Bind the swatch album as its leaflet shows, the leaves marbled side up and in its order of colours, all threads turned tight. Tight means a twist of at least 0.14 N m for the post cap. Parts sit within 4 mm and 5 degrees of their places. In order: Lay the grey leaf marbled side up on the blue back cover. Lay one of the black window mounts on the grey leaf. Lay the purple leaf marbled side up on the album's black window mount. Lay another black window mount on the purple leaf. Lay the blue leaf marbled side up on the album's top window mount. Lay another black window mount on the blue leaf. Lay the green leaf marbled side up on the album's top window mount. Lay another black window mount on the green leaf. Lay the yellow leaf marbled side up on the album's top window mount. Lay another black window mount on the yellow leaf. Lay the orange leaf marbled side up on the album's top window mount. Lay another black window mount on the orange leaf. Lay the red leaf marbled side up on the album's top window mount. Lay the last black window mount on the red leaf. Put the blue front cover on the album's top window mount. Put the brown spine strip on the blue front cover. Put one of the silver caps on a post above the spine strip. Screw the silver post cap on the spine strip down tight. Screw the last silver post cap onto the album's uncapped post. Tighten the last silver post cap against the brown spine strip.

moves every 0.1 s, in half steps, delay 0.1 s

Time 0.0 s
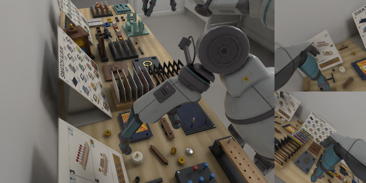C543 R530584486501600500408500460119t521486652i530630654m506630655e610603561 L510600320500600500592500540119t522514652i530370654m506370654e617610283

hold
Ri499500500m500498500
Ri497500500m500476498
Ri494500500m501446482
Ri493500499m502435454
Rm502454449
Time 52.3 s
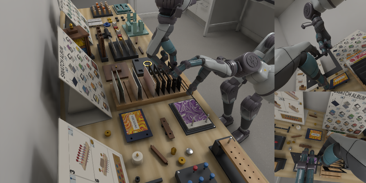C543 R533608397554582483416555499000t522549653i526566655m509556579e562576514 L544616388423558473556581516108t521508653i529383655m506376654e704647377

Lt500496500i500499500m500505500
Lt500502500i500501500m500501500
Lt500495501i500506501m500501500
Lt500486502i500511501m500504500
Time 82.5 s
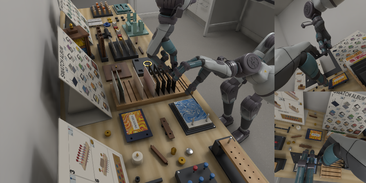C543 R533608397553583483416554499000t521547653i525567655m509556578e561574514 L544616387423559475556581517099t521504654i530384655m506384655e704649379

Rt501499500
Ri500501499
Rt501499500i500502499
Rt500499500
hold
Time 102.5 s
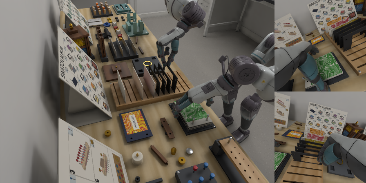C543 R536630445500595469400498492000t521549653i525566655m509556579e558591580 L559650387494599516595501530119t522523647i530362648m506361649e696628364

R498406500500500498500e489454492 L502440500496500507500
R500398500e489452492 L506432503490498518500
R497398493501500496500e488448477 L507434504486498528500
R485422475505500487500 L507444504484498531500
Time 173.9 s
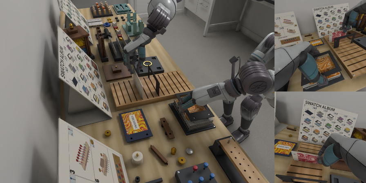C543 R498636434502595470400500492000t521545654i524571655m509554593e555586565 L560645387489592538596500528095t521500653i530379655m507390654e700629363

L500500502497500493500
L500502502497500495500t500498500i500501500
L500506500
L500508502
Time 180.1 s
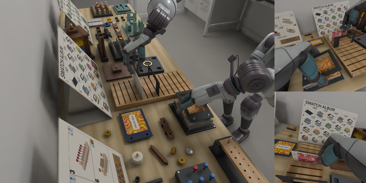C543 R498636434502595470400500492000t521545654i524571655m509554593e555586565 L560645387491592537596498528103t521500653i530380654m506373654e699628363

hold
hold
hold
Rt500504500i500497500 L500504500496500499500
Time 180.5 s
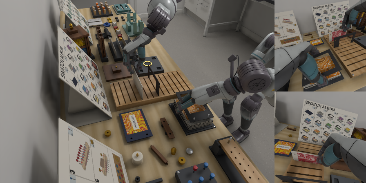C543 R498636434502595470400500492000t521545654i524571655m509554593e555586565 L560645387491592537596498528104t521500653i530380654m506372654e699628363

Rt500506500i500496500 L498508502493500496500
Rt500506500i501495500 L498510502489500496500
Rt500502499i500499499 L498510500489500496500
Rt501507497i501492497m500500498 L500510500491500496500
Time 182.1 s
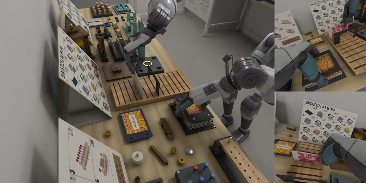C543 R498636434502595470400500492000t521550653i525567654m509555580e555586565 L559648387495596527596497528104t521500653i530380654m506372654e697627363

Rm500501499
hold
Lt500498500i500502500
Lt500499500i500501500
Lt500501500i500499500m500499500
hold
Lt500501500i500499500m500498500
Lt500501500i500499500m500498500
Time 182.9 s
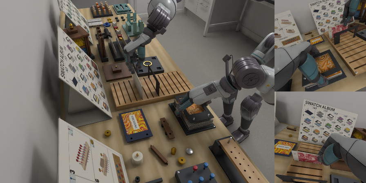C543 R498636434502595470400500492000t521550653i525567654m509556579e555586565 L559648387495596527596497528107t521502653i530378654m506371654e697627363

Lt500505500i500495500m500495498
Lt500511499i500496501m500492496
Lt501513498i500492498m500490494
Lt501512496i500491496m500490493
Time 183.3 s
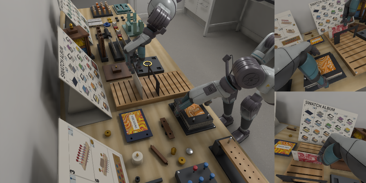C543 R498636434502595470400500492000t521550653i525567654m509556579e555586565 L559648387495596527596497528119t521513652i530371654m506362650e697627363

Lt500511495i500489494m500490493
Lt500512493i500486492m500490492
Lt497510493i500486491m500489491
Lt499510493i500488490m500489490
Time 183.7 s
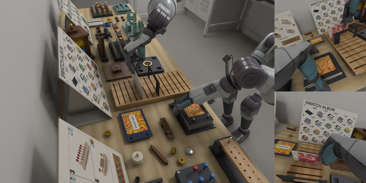C543 R498636434502595470400500492000t521550653i525567654m509556579e555586565 L559648387495596527596497528119t521527645i530359647m506349640e697627363

Lt500511493i500488490m500491492
Lt502510492i500488490
Lt501510491i500489489
Lt501506494
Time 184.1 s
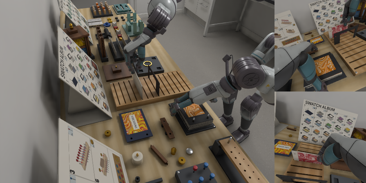C543 R498636434502595470400500492000t521550653i525567654m509556579e555586565 L559648387495596527596497528119t521540634i530344634m506340632e697627363

Lt500504495
hold
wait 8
R500488500 L500486500
R500464500 L502462500500500502500
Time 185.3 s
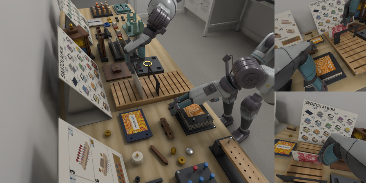C543 R498636434502595470400500492000t521550653i525567654m509556579e555586565 L559648387495596527596497528119t521544630i530341630m506340632e696627363

R500434502e496468501 L504442503494498509500
R500414502e494456501 L506436503488498518500
R502400500e494452499 L506444503485496526500
R502394498t503516494e495450495 L506456503482496529500
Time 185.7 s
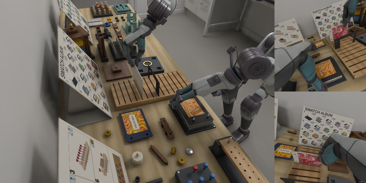C543 R498621434502595470400500492000t521550653i525567654m509556579e554577565 L560635387485597521595508529119t521544630i530340630m506340632e700624361

R506404491501500494500e495452483 L504458501482496529500
R518432479505500483500e496460460 L506462503482494529500
R529466467508502471500e497470442 L503464505482494529500
R534490460509502465500 L504464503482496529500
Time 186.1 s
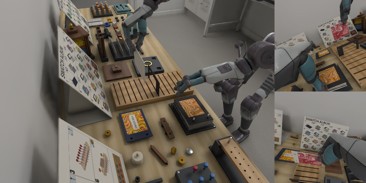C543 R501603432510595472401508492000t521550653i525567654m509556579e553569558 L560626387464593507590533530119t521544630i530340630m506340632e707627361

R537508458511502463500 L504462501482496531500
R537512456511502463500 L504464503482496531500
R539512455509500465500 L504464503482496531500
R544512454509500465500 L504464503482496529500
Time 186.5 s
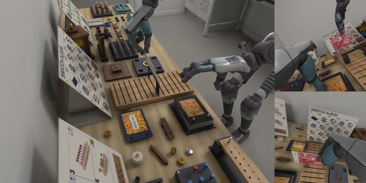C543 R510604422536591478407536495000t521550653i525567654m509556579e554568542 L560617387444582493579556527119t521544630i530340630m506340632e713632364

R550514445510502469500 L501466504482494529500e515538525
R561510428506502479500 L495472505482494531500e510546534
R566508421502500490500 L480486506484496529500
R564506425e516496440 L461508511485496524500
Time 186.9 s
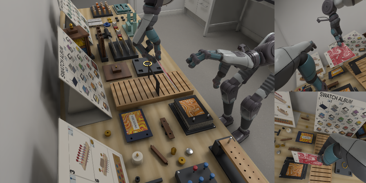C543 R523606409553583482416554498000t521550653i525567654m509556579e558569525 L559609387428566481563575520119t521544630i530340630m506340632e714641371

R550506441 L455520514489496516500
R530504461500500500500 L463520513494498511500
R516502481 L476512508
R507500493 L489506502
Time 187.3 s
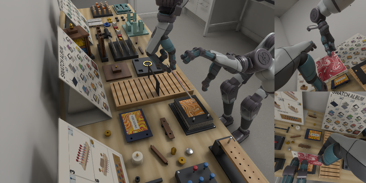C543 R533607398554583483416554498000t521550653i525567654m509556579e560568517 L550612389421557475554582516119t521544630i530340630m506340632e709650379

hold
hold
hold
hold
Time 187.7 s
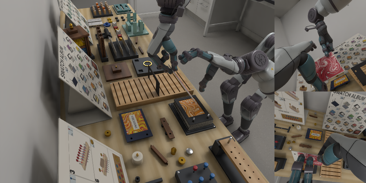C543 R534607397553583483416554498000t521550653i525567654m509556579e560569517 L550612389421556475554583516119t521544630i530340630m506340632e708651380

R500500498 Lt501496503i500503504m500504504
Lt501493507i500507507m500507507
Lt501490510i500510510m500510509
Lt500489509i500511509m500511509
Lt500489508i500511509m500511509
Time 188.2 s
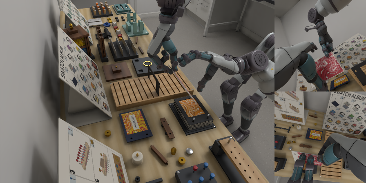C543 R534607397553583483416554498000t521550653i525567654m509556579e560569517 L550612389421556475554583516119t522534640i530351640m506350642e708651380

Lt500492505i500511508m500511508
Li500511508m500511507
Lt500497501i500511507m500511506
Lt500498501i500511506m500511505
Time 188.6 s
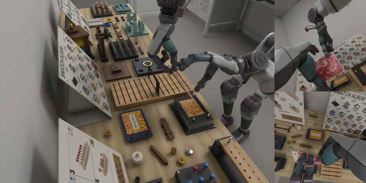C543 R534607397553583483416554498000t521550653i525567654m509556579e560569517 L550612389421556475554583516119t522525646i530364651m506365652e708651380

Lt500496503i500511504m499511503
Lt500493504i500511502m499511501
Lt500491505i500510501m500510500
Lt500490504i500505500m500505500
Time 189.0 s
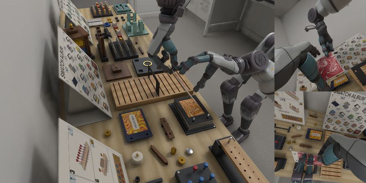C543 R534607397553583483416554498000t521550653i525567654m509556579e560569517 L550612389421556475554583516118t521518650i530379655m506379654e708651380

Lt500489503i500504500m500505500
Lt500489502i500503500
Lt500492501
Lt500495500
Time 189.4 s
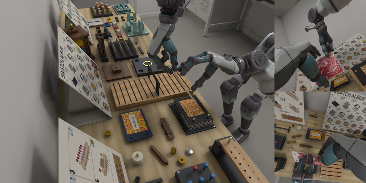C543 R534607397553583483416554498000t521550653i525567654m509556579e560569517 L550612389421556475554583516096t522501653i530384655m506384654e708651380

Lt500496500i500501500
Lt500499500i500502500m500502500
Lt500493501i500506500m500504500
Lt500499500i499500500m500501500
Li500498500m500499500
Lm500498500
hold
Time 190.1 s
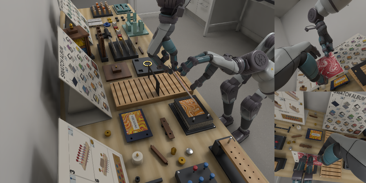C543 R534607397553583483416554498000t521550653i525567654m509556579e560569517 L550612389421556475554583516095t522500653i530385655m506385654e708651380

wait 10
L490508498
L473520495500502500500
L467522493502504500500
Rt504516494 L476516495
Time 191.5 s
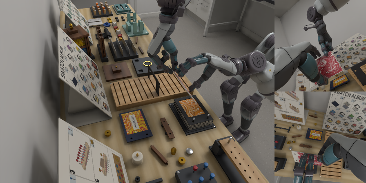C543 R534607397553583483416554498000t522550653i525567654m509556579e560569517 L546615388421556476554583516095t522500653i530385655m506385654e706651381

L490510498
L498504502
hold
hold
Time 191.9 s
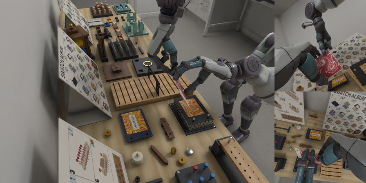C543 R534607397553583483416554498000t522550653i525567654m509556579e560569517 L544616388421556477554583516095t522500653i530384655m506384654e705652382

Lt499500500
hold
Li500502500
L500500500
Lt500499499
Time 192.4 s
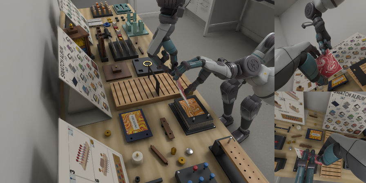C543 R534607397553583483416554498000t522550653i525567654m509556579e560569517 L544616388421556477554583516096t521500653i530384654m506384654e705652382

hold
hold
Lt500503500i500498500m500496500
Lt500508500i500494500m500493500
Lt500510500i500491500m500490500
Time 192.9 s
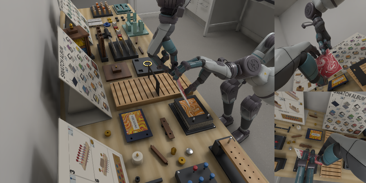C543 R534607397553583483416554498000t522550653i525567654m509556579e560569517 L544616388421557477554582516106t521505653i530379654m506379654e705652382

Lt501510499i500492500m500490500
Lt501509498i500490498m500490499
Lt500510496i500490495m500490496
Lt500511495i500490495m500490495
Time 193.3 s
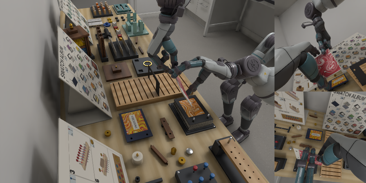C543 R534607397553583483416554498000t522550653i525567654m509556579e560569517 L544616388421557477554582516119t522516651i530368653m506367653e705652382

Lt500507496i500493495
Li500494496
hold
hold
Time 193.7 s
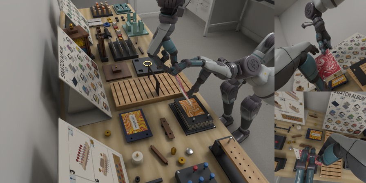C543 R534607397553583483416554498000t522550653i525567654m509556579e560569517 L544616388421557477554582516119t522523647i530362649m505361649e705652382

hold
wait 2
Rt502517494
hold
L508494502
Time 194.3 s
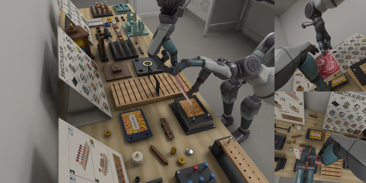C543 R534607397553583483416554498000t522550653i525567654m509556579e560569517 L544616388421557477554582516119t522523647i530361648m505361649e705652382

L519486506
L525482507
L521486506
L513490505
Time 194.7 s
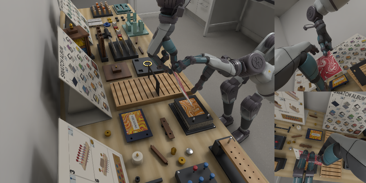C543 R534607397553583483416554498000t522550653i525567654m509556579e560569517 L548613389421556477554583516119t522523647i530361648m505361649e708651380

hold
hold
hold
hold
L480514490502508509500t500498501i500502501m500502501
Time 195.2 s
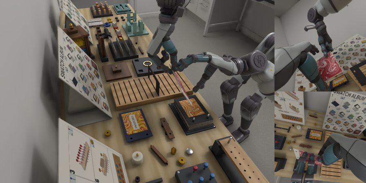C543 R534607397553583483416554498000t522550653i525567654m509556579e560569517 L549613389421557477554582516119t522523647i530361648m505361649e708651380

L461528482505514517500t500495503i500505503m500506503e496518522
L465528483505512515500t500492505i500509505m500509505e493520523
L479518492504506509500t500490505i500510505m500510504e495514517
L493508496501502504500t500489504i500511503m500510502e498508510
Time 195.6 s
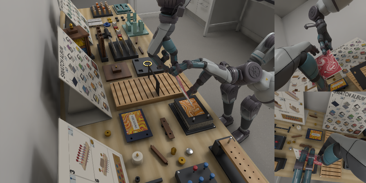C543 R534608397553583483416554498000t522550653i525567654m509556579e560569517 L542617387415550485548587515119t521517651i530368652m506368653e707654384

Lt500489502i500511501m500510500
Lt500491501i500509500m500511500
R500500500 Lt500501500i500504500m500505500
Lt500502500i500501500m500501500
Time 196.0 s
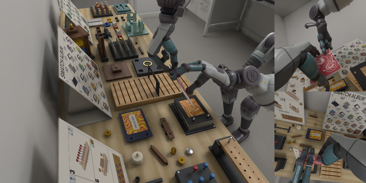C543 R534607397553583483416554498000t522550653i525567654m509556579e560568517 L542617387414549485547587514103t521505653i530382654m506382654e707654384

Lt500494501i500503501m500501500
Lt500484502i500508501m500503500
Lt501478502i500512501m500506500
Li500512501
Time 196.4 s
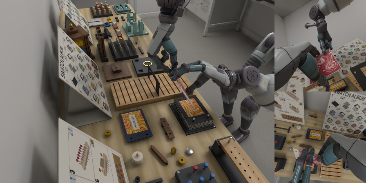C543 R534607397553583483416554498000t522550653i525567654m509556579e560568517 L542617387414549485547587514100t521503654i530383655m506382654e707654384

Li500513501m500506500
hold
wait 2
L498498500
hold
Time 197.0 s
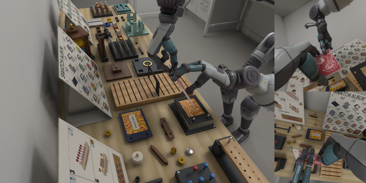C543 R534607397553583483416554498000t522550653i525567654m509556579e560568517 L541617387414549485547587514098t521503654i530384655m506384654e707654384

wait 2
Rt501508497i502491497
Rt500499500i500499500
Ri500501500
hold
Rt501500500i500501500
Rt500499500i500501500
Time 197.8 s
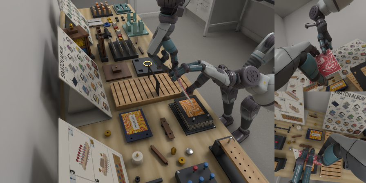C543 R534607397553583483416554498000t522548653i525569655m509556579e560568517 L541617387414548485547587514098t521503654i530384655m506384654e707654384

hold
Ri500500499
R493490505 L507510497500500498500
R479474512500500502500 L517526495502500492500
R473478533498500510500 L524530494505500485500
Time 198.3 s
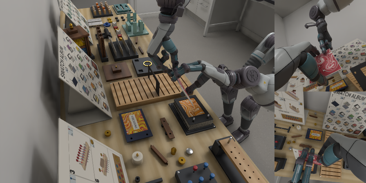C543 R532606398553583483416554498000t522547653i525570654m509556579e560567517 L542619386414550485548587515098t521502654i530384655m506384654e709654383

R474506560494500521500t500499500i500500501m500500502 L521522498507498475500
R474532582493500527500t500498500i500501501m500501505e471522617 L516516501509498467500
R472538588492498529500m500499508e476520622 L514516503509500463500
R475538585492498531500i500501500m499500507e484524615 L516516501511500463500
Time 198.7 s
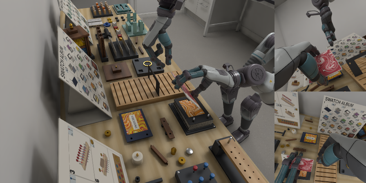C543 R526608411539590479408539496000t522546653i525570655m509556583e555570539 L547625386426566488563575520097t521502654i530384655m506385654e711641371

R480540582492498531500m499500507e491528617 L519516498511498463500
R480540584492498529500m500499506e497526611 L517516495509498463500
R477540585492498529500e503526609 L515514499509500463500
R479546573493498525500e508528595 L514516501511500463500
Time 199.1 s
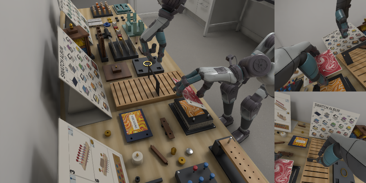C543 R519618432514595474401513493000t522545653i525571655m509554592e554576563 L552630386449586494582550526097t521502654i530384655m506385654e707629362

R483548554494500519500e509528569 L515516499511500463500
R492550531498500510500e508528542 L515518497509498463500
R498536510499500504500e505518517 L515518497509498465500t502482502i499513501
R500520500 L513520496509500467500
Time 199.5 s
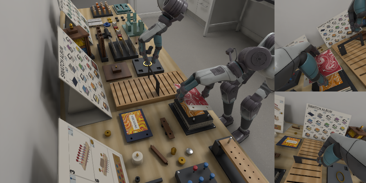C543 R516627440505596471400503492000t522545653i525571655m509554593e555581574 L556634386470595500591528530097t521502654i530384655m506385654e700622359

L513526498508500469500
R498502500 L508524500507498477500
L504526503
L500522500
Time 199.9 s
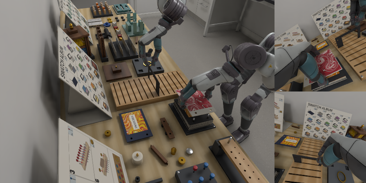C543 R516629440505596471400503492000t522545653i525571655m509554593e555582573 L559639386489599505595509532097t522502654i530384655m506385654e696620359

hold
hold
L500500500
hold
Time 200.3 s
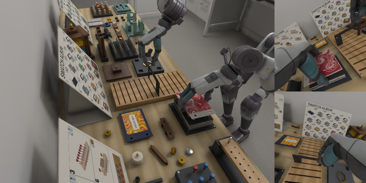C543 R516629439505596471400503492000t522545653i525571655m509554593e555582573 L559641386489599505595508532097t522502654i530384655m506385654e696621360

hold
hold
R502514500 L500508500504502499500
R502526500 L498516500506502499500e507498497
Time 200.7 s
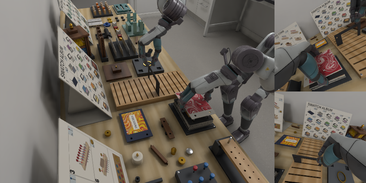C543 R516630440505596471400503492000t522545653i525571655m509554593e555582573 L559642386490599506595508531097t522502654i530384655m506385654e696621360

R502528500500500502500 L498518500
R502522500 L500512500
R504518501497500504500 L500506502t500483501
R506512501497500504500 L498502502
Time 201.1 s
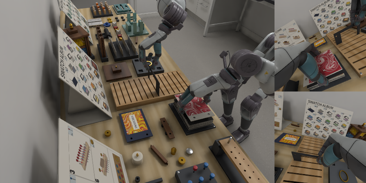C543 R517635440503595470400501492000t522545653i525571655m509554593e556585574 L559645386490599508595507531097t522502654i530384655m506385654e697621360

L498502498
R500502500500500502500 L501502496
hold
L504502501500502500500t500486502i499512501m501502500
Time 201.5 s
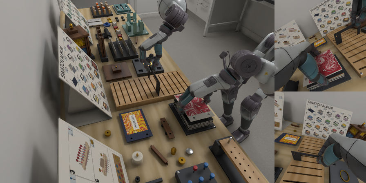C543 R517636440502595470400500492000t522545653i525571655m509554593e556586575 L559645386490599508595507531097t522502654i530384655m506385654e697621360

Li499511501
L500502502t500487502
L498506502t500484501i500513501
L498510500t500483501m500503500
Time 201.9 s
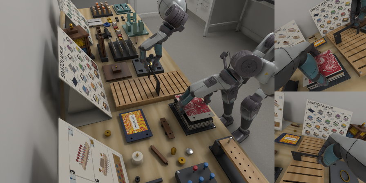C543 R517636440502595470400500492000t522545653i525571655m509554593e556586575 L559646386490599508595507530097t521502654i529384655m506385654e697622360

Li500514501
R500500500 Lt501483502i499513501
Lt501485502i499511501m500502500
Lt501487502i499510501m500501500
Lt501488502i500509501
L500504500t501485502i500511501
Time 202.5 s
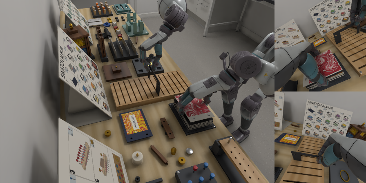C543 R517636440502595470400500492000t522545653i525571655m509554593e556586575 L559647386490599508595507530098t521503654i529384655m506386654e697622360

L500508500t501483502i500512501m500502500
L498510500t501482502i500513501
L498510500m500503500
hold
